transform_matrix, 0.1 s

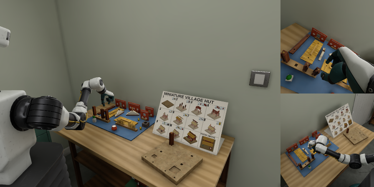R 693 -174 166, 8 15 -98, 85 -52 -1, 18, tips 15 23 125, 15 70 125, 6 43 74, -10 40 66, -22 39 60. Base. Camera -487 -585 665, 94 12 -33, 11 -99 -5
matrix: 0.514 0.854 0.079 0.693 0.840 -0.520 0.154 -0.174 0.173 -0.013 -0.985 0.166; gripper: 0.018; thumb: 0.015 0.023 0.125; index: 0.015 0.070 0.125; middle: 0.006 0.043 0.074; ring: -0.010 0.040 0.066; little: -0.022 0.039 0.060
base: 0.000 0.000 0.000

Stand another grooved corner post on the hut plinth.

matrix: 0.497 0.859 0.125 0.717 0.834 -0.512 0.206 -0.133 0.240 0.002 -0.971 0.154; gripper: 0.019; index: 0.014 0.070 0.125; middle: 0.006 0.044 0.073; little: -0.021 0.039 0.060
